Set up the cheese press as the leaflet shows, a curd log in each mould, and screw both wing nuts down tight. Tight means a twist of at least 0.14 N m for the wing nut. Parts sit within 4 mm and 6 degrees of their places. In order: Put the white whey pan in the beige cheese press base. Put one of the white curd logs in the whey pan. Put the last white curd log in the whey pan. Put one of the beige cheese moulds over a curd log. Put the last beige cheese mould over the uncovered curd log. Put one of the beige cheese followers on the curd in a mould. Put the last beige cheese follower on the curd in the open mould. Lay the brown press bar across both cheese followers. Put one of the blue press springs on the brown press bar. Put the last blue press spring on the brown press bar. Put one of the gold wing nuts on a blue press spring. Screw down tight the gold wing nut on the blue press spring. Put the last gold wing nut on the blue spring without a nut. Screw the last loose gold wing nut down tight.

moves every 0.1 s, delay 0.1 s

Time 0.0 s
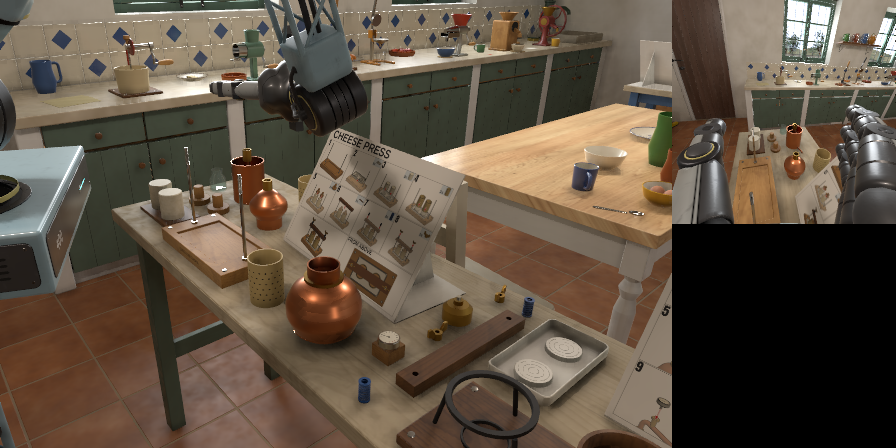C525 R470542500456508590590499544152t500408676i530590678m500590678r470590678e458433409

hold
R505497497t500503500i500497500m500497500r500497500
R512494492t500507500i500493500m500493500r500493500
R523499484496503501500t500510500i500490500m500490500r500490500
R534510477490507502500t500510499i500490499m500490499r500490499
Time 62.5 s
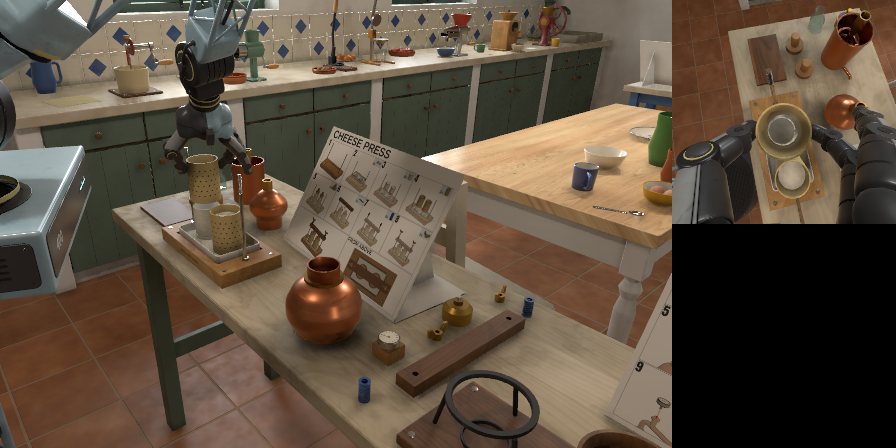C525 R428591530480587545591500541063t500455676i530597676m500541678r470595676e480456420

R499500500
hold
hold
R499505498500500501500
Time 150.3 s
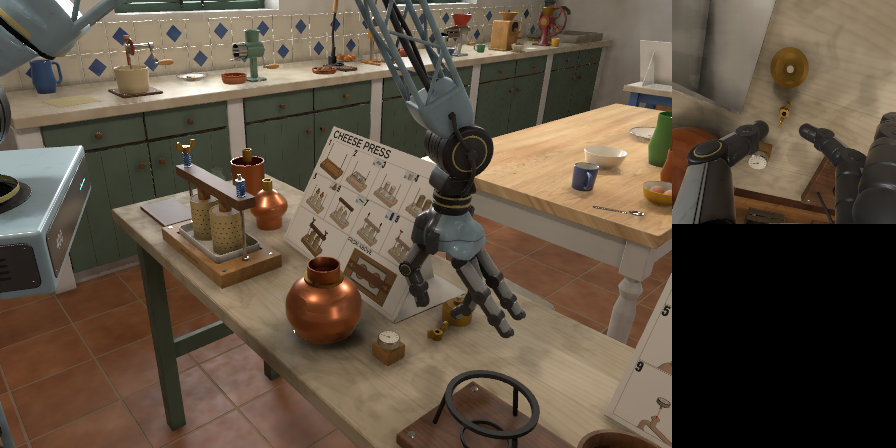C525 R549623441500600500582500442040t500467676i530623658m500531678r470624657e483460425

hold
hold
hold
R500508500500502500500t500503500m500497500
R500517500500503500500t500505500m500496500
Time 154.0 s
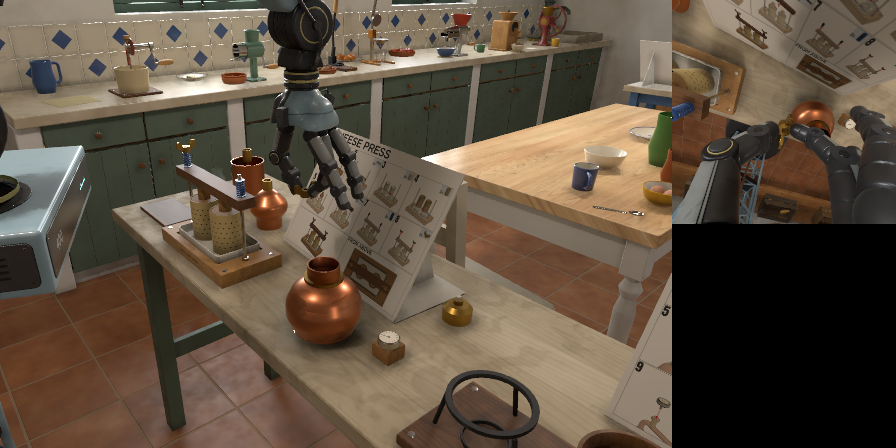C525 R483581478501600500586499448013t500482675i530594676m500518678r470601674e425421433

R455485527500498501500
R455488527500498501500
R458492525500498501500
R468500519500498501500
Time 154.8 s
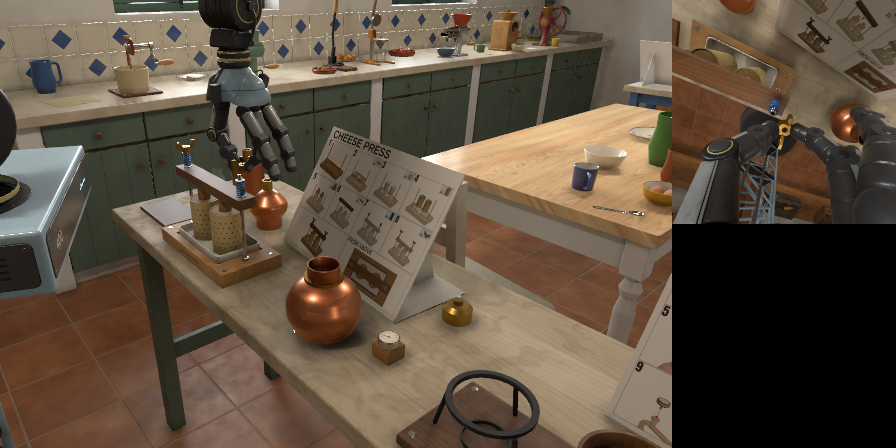C525 R456576494500600500588500452013t500482675i530594676m500518678r470600674e414418435

hold
hold
R496503506
R492507511
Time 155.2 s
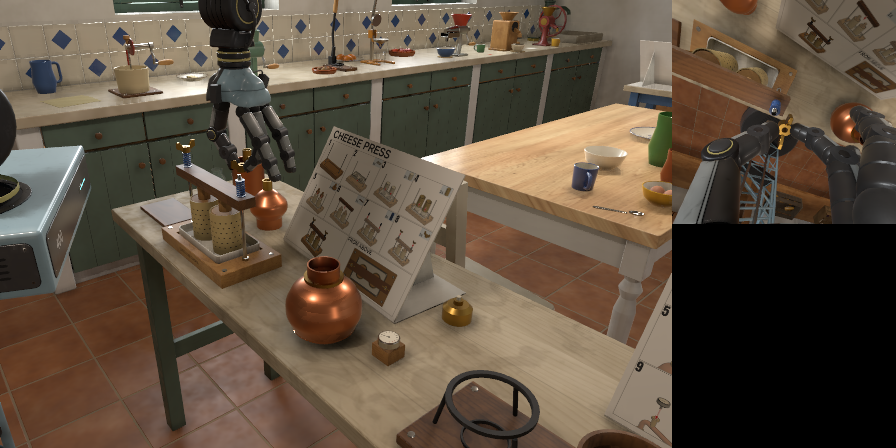C525 R456576494500600500588500452013t500482675i530594676m500518678r470600674e414418435

R493510511
R496510507
R499509502
R499508501
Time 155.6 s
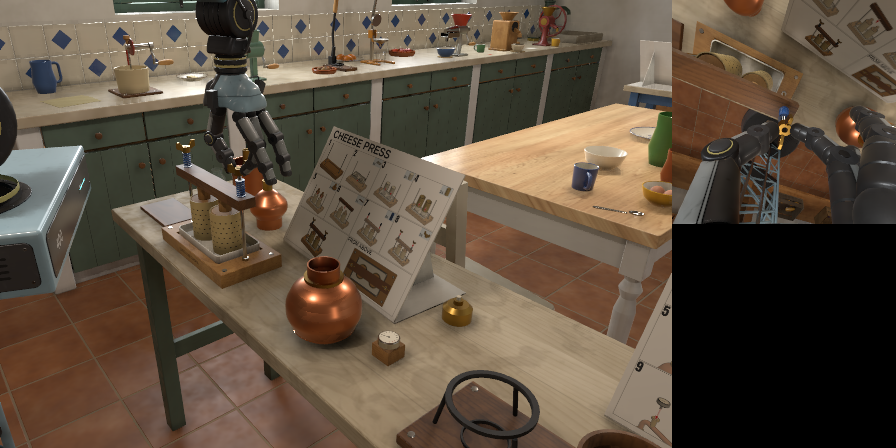C525 R454580498500600500588500452013t500482675i530594676m500518678r470600674e416420440

R500505500
R500503500500503500500
R500502501500519500500
R500502501500537500500
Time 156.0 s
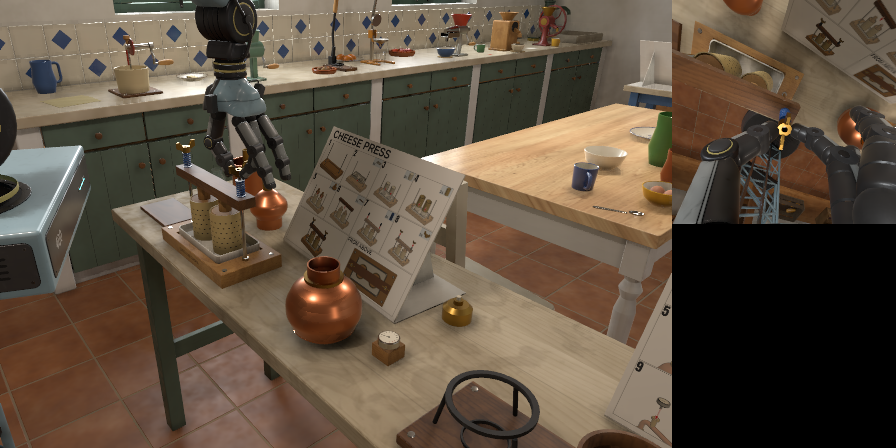C525 R453582498500600500585500448012t500482675i530594676m500517677r470600674e415420441

R500502501500547499500
R501502501499549499500
R501501500499540500500
R502501500500522500500
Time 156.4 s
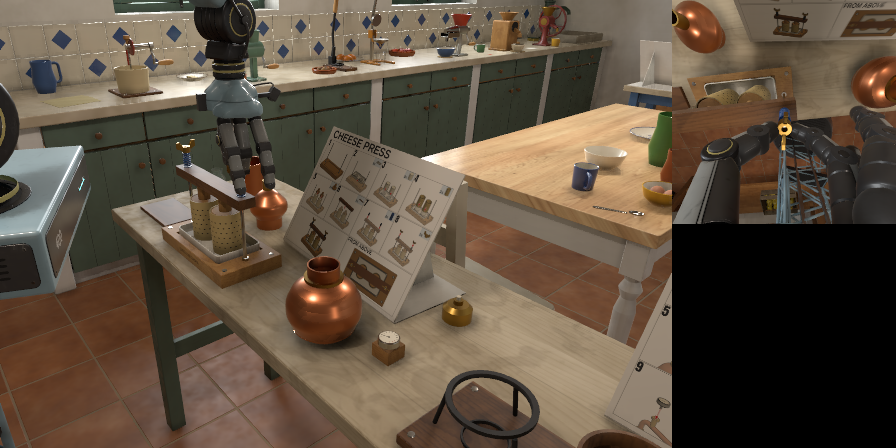C525 R453582499500600500536500407012t500482675i530594676m500517677r470600674e410421444

hold
hold
Rt500505498m500492497r500499500
Rt500502499m500497499
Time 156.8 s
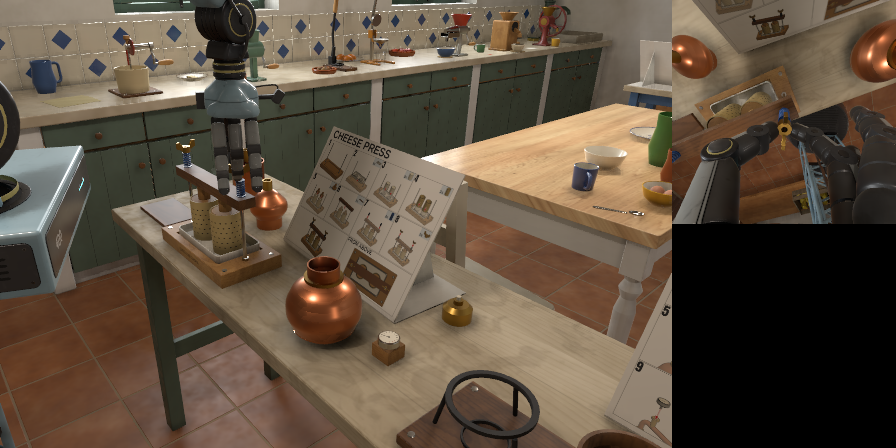C525 R453582499500600500525500403012t500481675i530594676m500517677r470599675e410421444

Rt500499500m500501500r500501500
Rr500501500
R501500500t500499500m500501500
R500498501m500501500
R499496503t500497500i500502499m500503500r500501499
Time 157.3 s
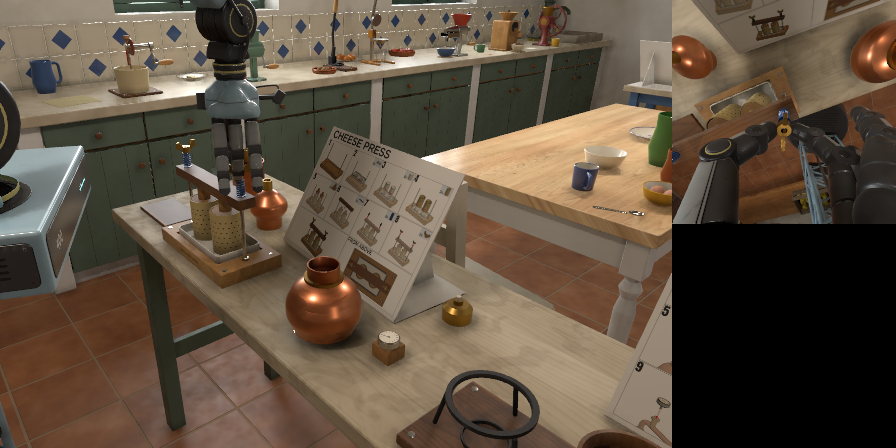C525 R453582499500600500525500403016t500479675i530594676m500519678r470601674e410421444

R499495504t500493500i500510495m500507500r500508495
R499495504t500490500i500519489m500511500r500513491
R499495503t500488501i500518490m500515500r500515490
R498495503t500490500i500518488m500510500r500515489
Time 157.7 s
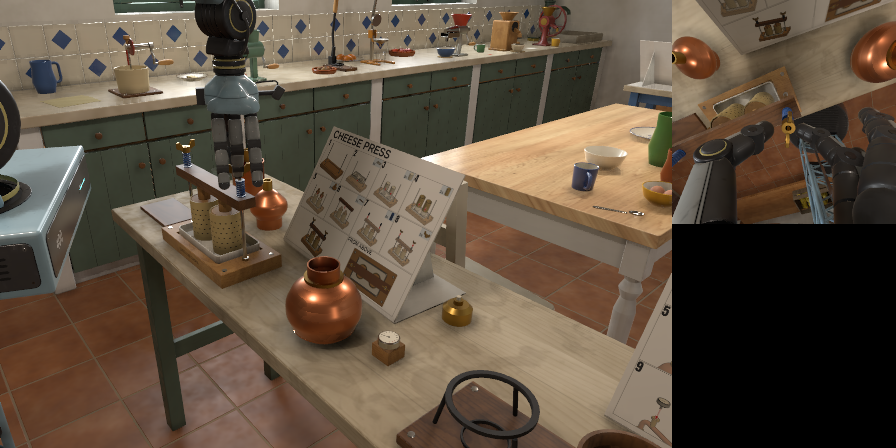C525 R453580501500600500525500403036t500471676i530610667m500530678r470612667e409420444

R497495504i500513491m500504500r500512491
R490497507i500509493m500499500r500508494
R484499511i500505496
R486500517r500501499
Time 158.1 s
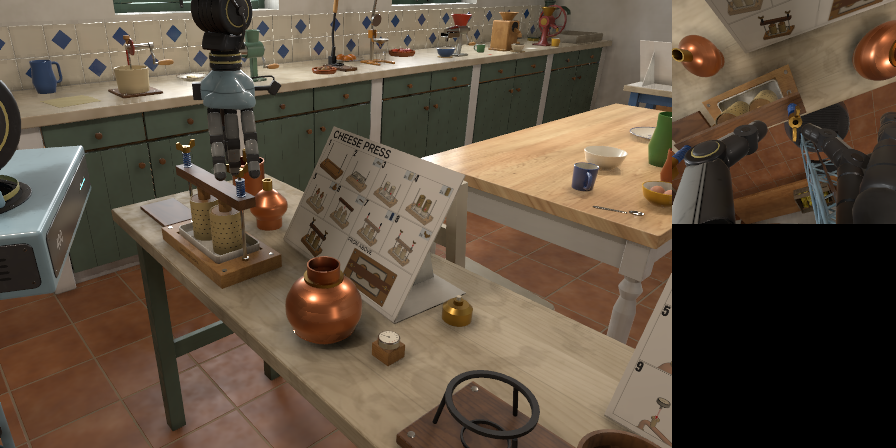C525 R449578504500600500525500403046t500465675i530623658m500534678r470623658e407420444

R494501521r500501498
R506501521
R514501517500500500500m500496499r500504497e511507510
R522500508m500495499r500503497
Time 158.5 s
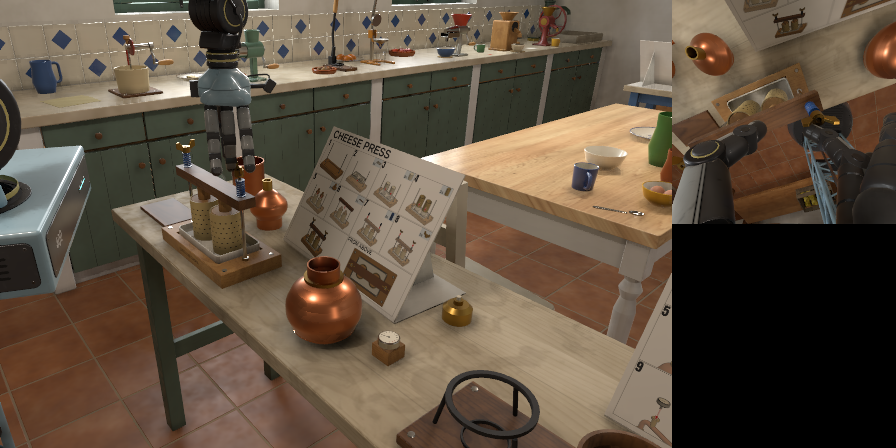C525 R449579512500600499524499403047t500464675i530625657m500534678r470621660e408422449

R524500497m500498500r500504496
R519500486
R511501479r500501499
R499501477
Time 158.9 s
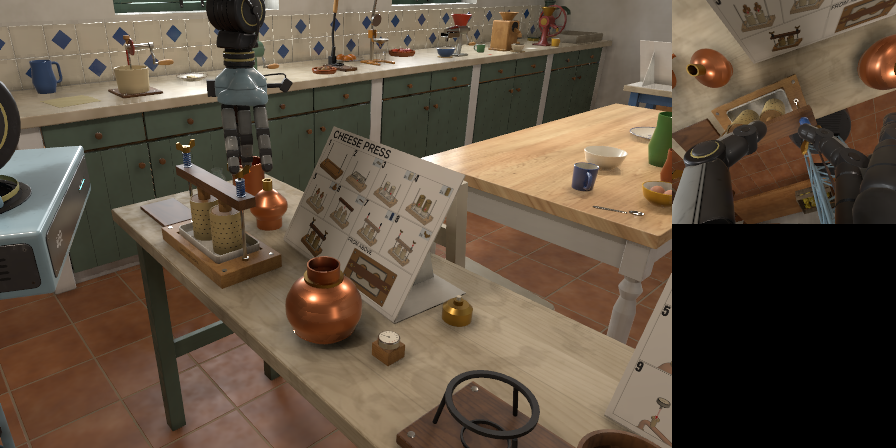C525 R457579508500600499525499403041t500464675i530625657m500529677r470625657e411422447

R489501479m500505501
R481500488m500505501
R478500499m500505501
R480500510
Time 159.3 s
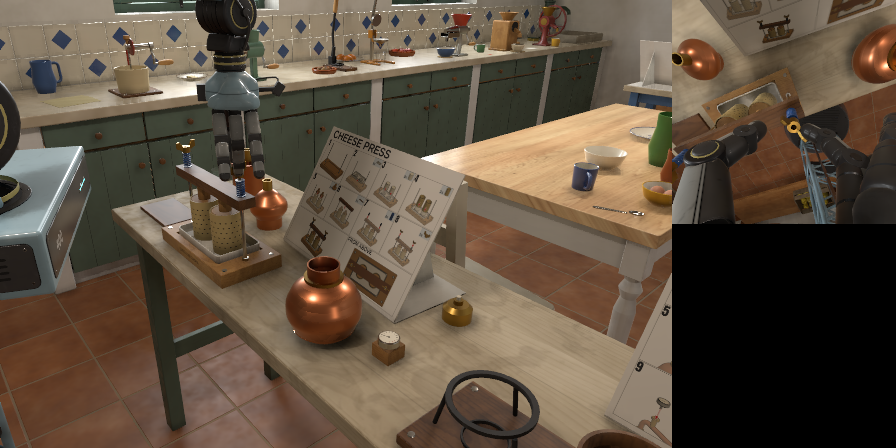C525 R451579503500600500525500403048t500464675i530625657m500536679r470624657e408420444

R486501518
R498501522m500497500
R508500521
R517500514m500494499
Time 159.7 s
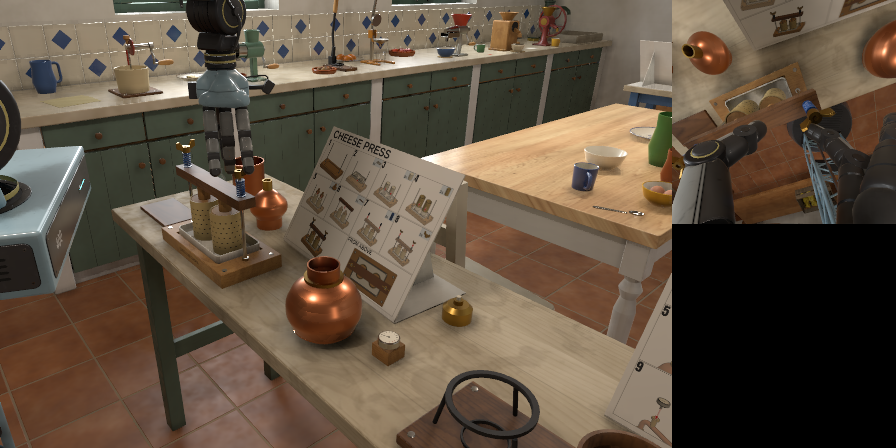C525 R447579510500600499524499403051t500464675i530625657m500538679r470624657e408422448

R525500506m500493499
R524501493m500496499
R517501484
R507501478
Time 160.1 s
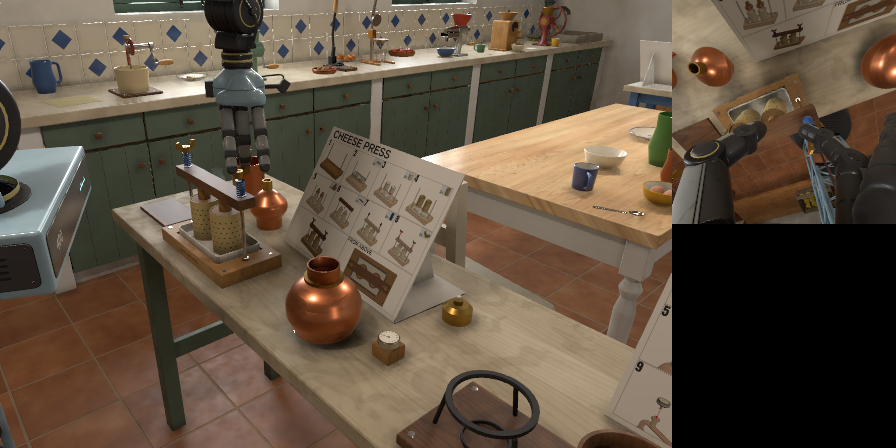C525 R456579509500600499524499403041t500464675i530625657m500529677r470624657e411423449

R497501477m500504501
R486500482m500505501
R479500491m500505501
R477500502m500504500
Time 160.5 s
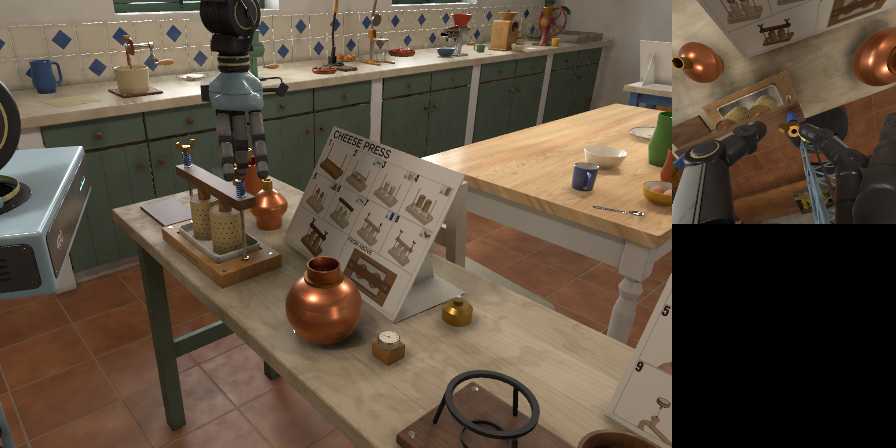C525 R452579502500600500525500403046t500464675i530625657m500534678r470624657e409421444

R481500513m500502500
R490501520
R500501522m500497500
R512500519m500495499
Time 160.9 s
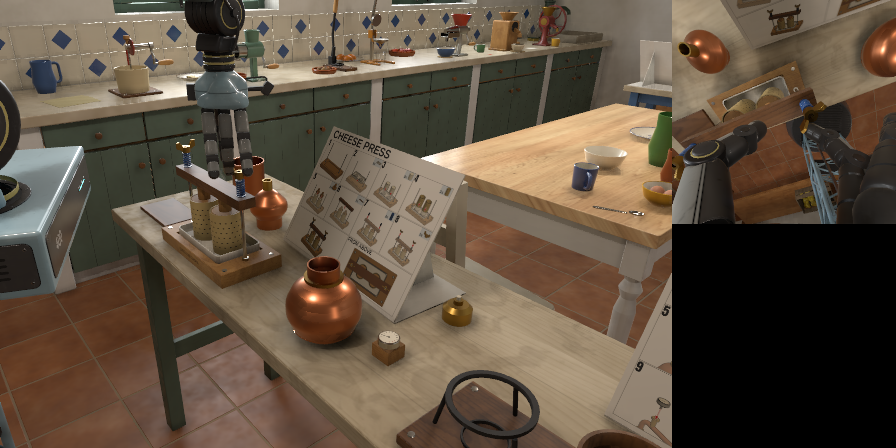C525 R447580508500600500525500403051t500464675i530625657m500539679r470624657e407421446

R519500512m500494499
R526500502m500494499
R523501491
R514501482
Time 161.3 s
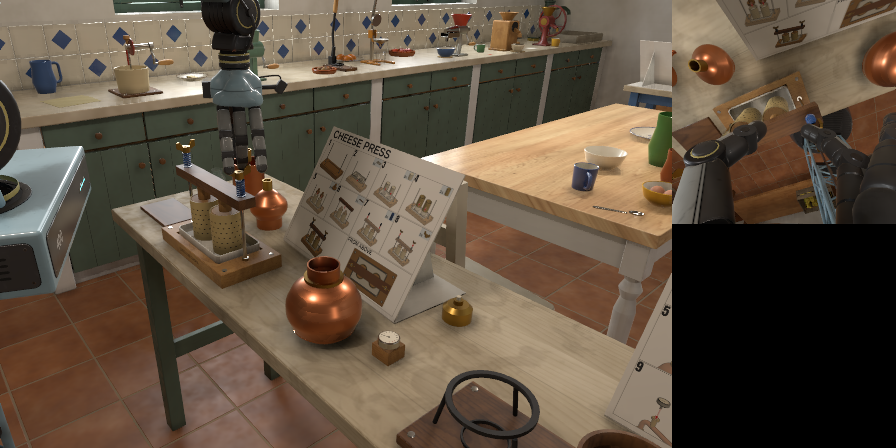C525 R455579511500600499524499403042t500464675i530625657m500530677r470624657e411423450

R504501477m500502501
R492501478m500504501
R484500483m500506502
R479500494
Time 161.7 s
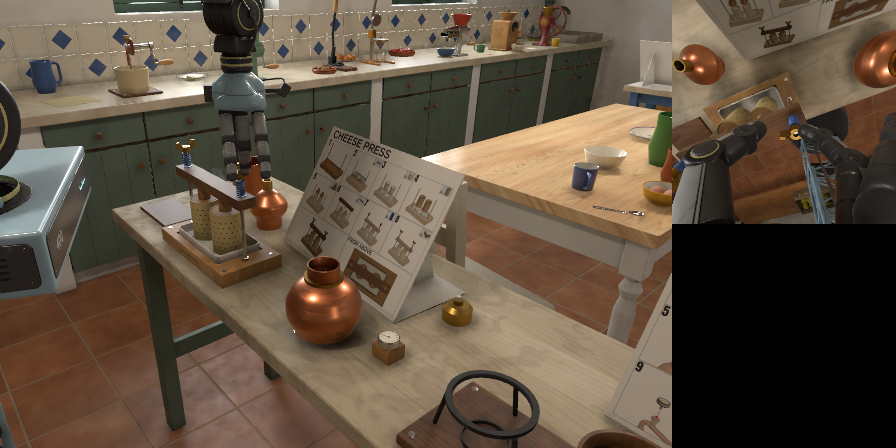C525 R454580503500600500525500403043t500464675i530625657m500531678r470624657e410421445

R477501505m500505501
R483500516
R492500521
R504500521m500497499
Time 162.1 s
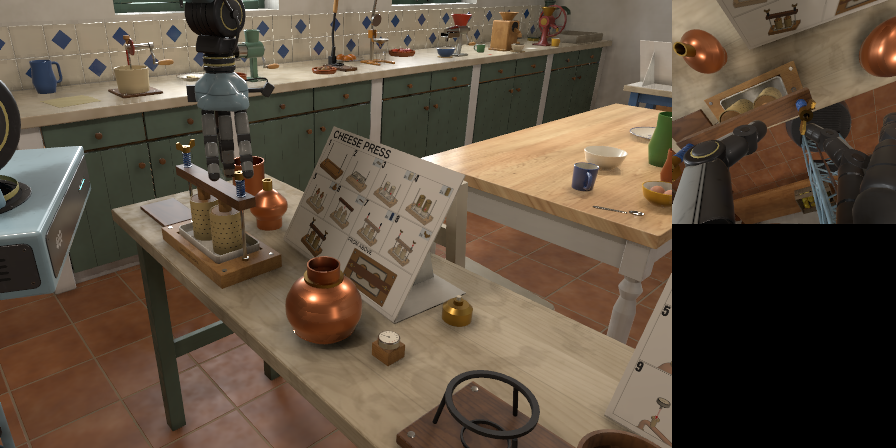C525 R447580506500600500525500403051t500464675i530625657m500538679r470624657e407421446

R514501518m500495499
R521501509m500493499
R526501499
R520500487
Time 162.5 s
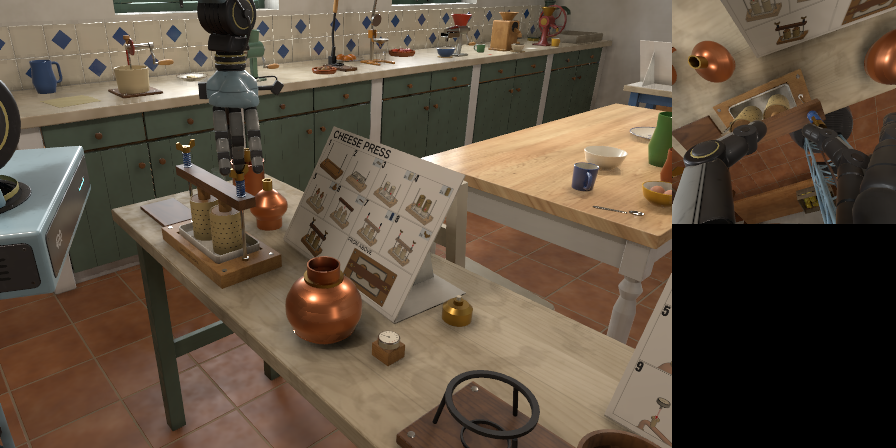C525 R454580512500600499524499403045t500464675i530625657m500533678r470624657e410424451

R512500480m500499500
R501501477
R490501479m500504501
R484500486m500505501
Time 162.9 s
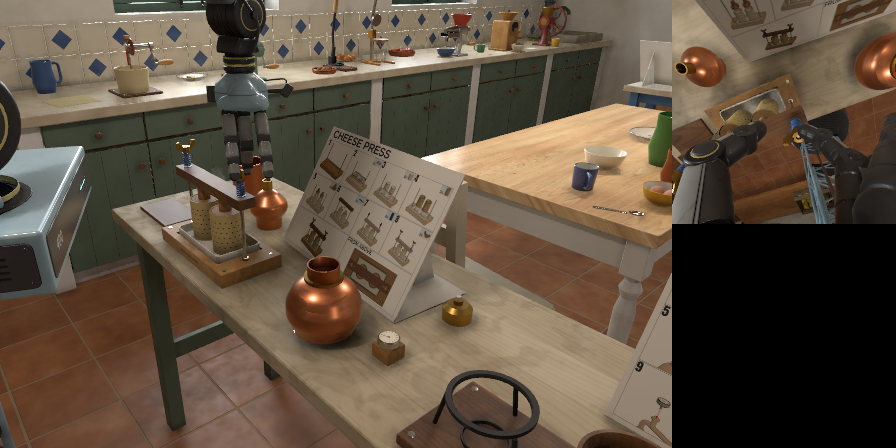C525 R455580504500600500525500403042t500464675i530625657m500529677r470624657e411422446

R483500494m500505501
R484501502m500503500
R486500507
R489500507
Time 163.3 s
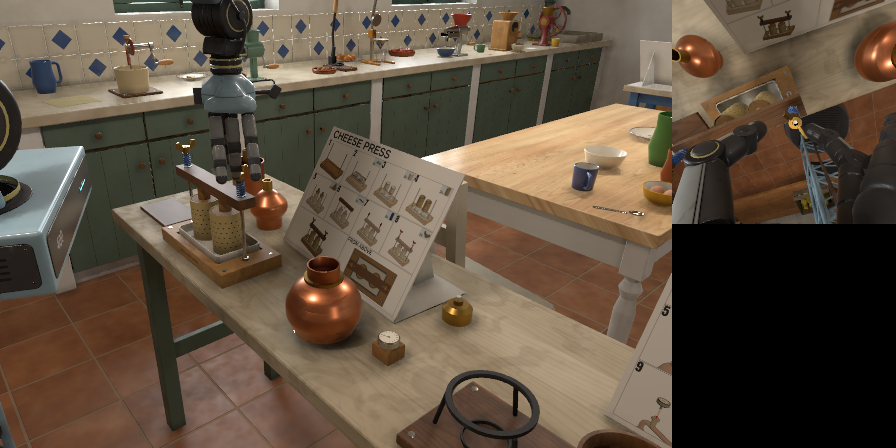C525 R450580503500600500525500403053t500464675i530625657m500541679r470624657e408421445

R492500506m500492499
R494500505m500488498
R495500505m500484498
Rm500481497
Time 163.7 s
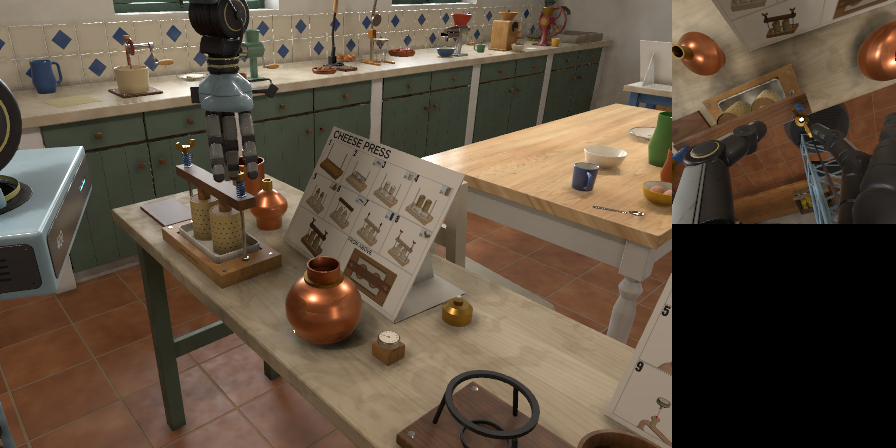C525 R449580504500600499526499403059t500464675i530625657m500547679r470624657e408421446

Rm500478497
Rm500475496
Rm500473496
Rm500470495
R494500504m500469494
Rm500467493
Rm500465492
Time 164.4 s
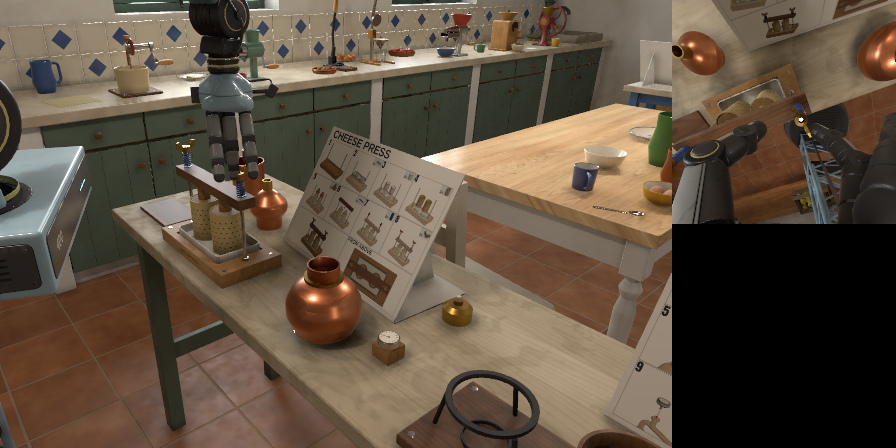C525 R449580504501600499526499404057t500464675i530625657m500545679r470624657e408421446

Rm500463491
Rm500462490
Rm500461489
Rm500459488
Rm500458488
Rm500457487
Rm500456486
Rm500455485
Rm500454484
Rm500453483
R493500508m500452482
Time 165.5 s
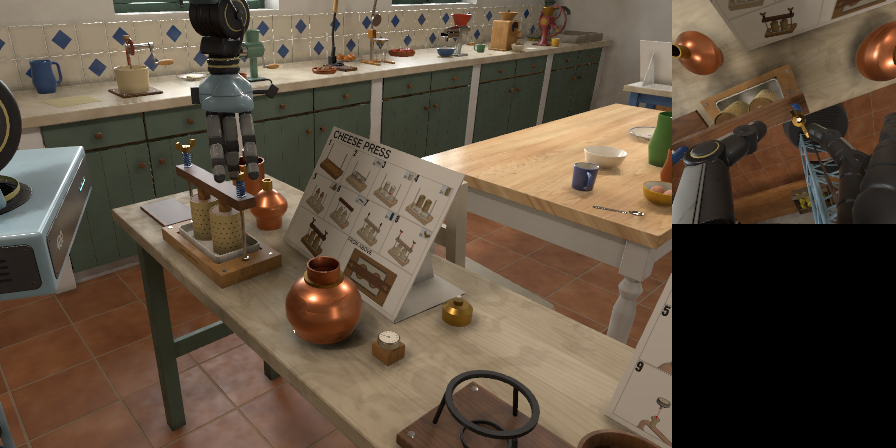C525 R450580503501600499526499404053t500464675i530625657m500541679r470624657e408421446

Rm500452482
R496499505t500494500m500457484
R501499499t500490500m500461485
R505493495t500488500m500467487
R507482497t500487500m500475490
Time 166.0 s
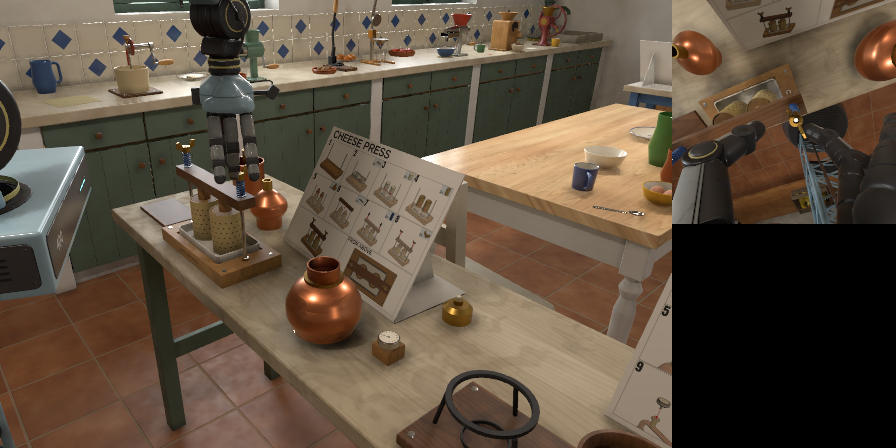C525 R451581501500600499526499403050t500459675i530625657m500532677r470624657e408420444

R502475498m500485494
R494476496m500496498
R489477491m500526507
R484471485m500533508
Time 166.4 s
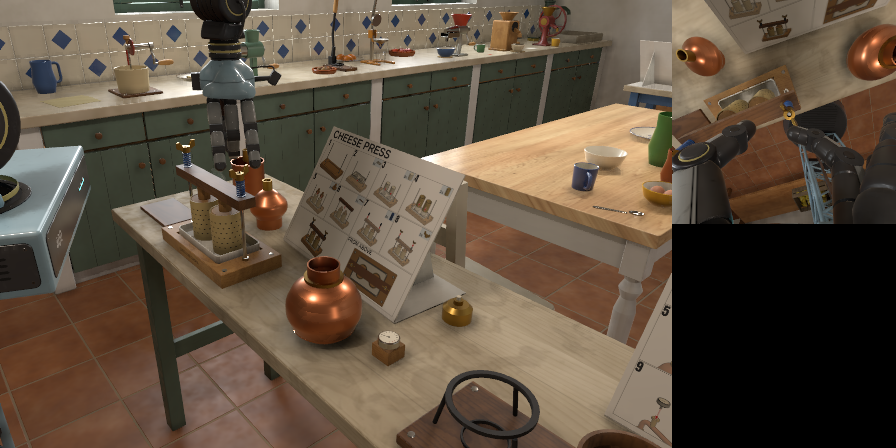C525 R450571500500600500525500403044t500449675i530625657m500516670r470624657e404416435

R480466482m500529506
R478465483m500516502
R481470486
R486478491
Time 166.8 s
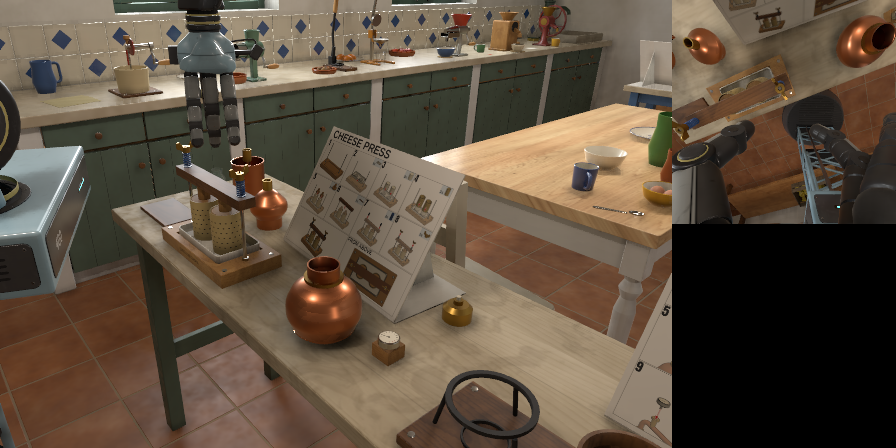C525 R442558492501600500525500403077t500448675i530625657m500549678r470624657e395411418

R491487494
hold
hold
hold
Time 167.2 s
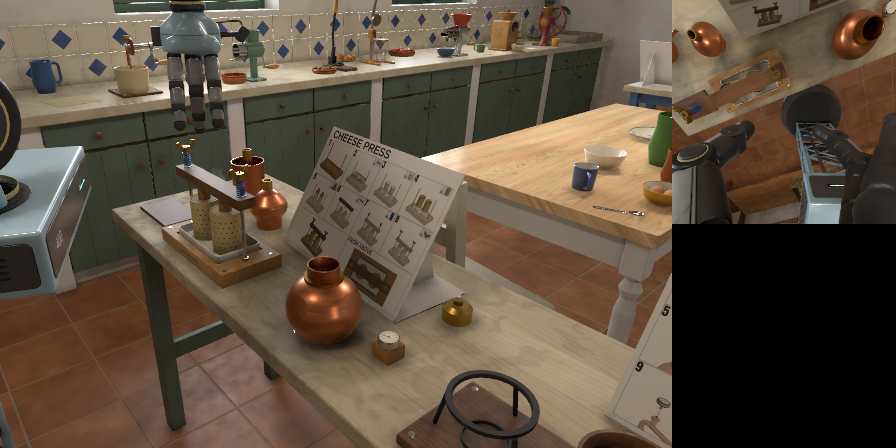C525 R439553490500600500525500403078t500448675i530625657m500550678r470624657e394411414

hold
hold
hold
hold
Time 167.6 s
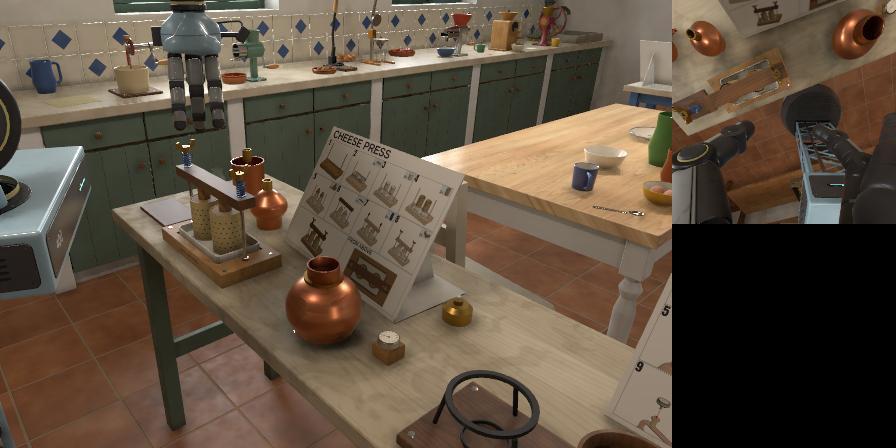C525 R439553490500600500525500403078t500448675i530625657m500550678r470624657e394411414

hold
hold
hold
hold
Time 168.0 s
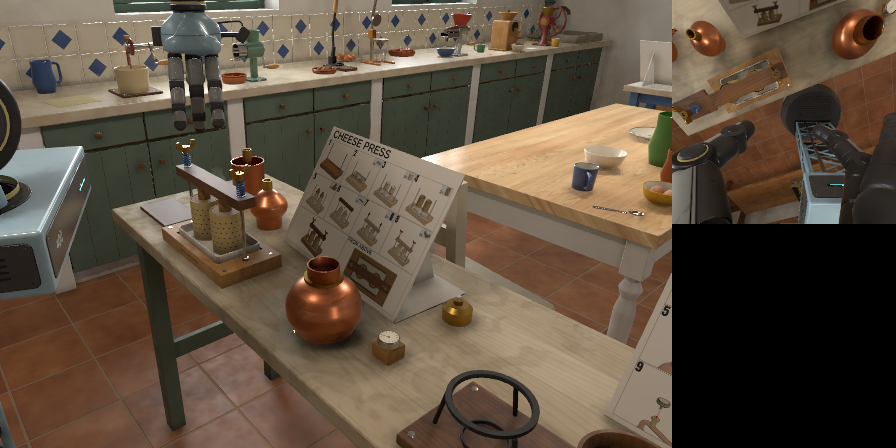C525 R439553490500600500525500403078t500448675i530625657m500550678r470624657e394411414

hold
hold
hold
hold
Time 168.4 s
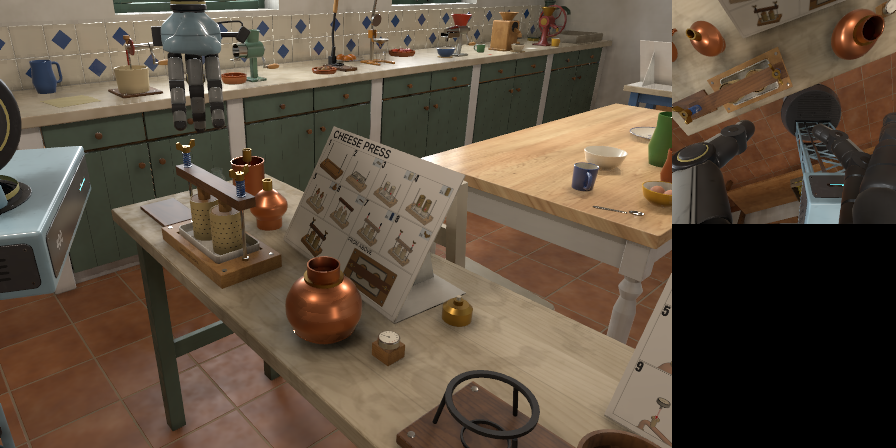C525 R439553490500600500525500403078t500448675i530625657m500550678r470624657e394411414

done
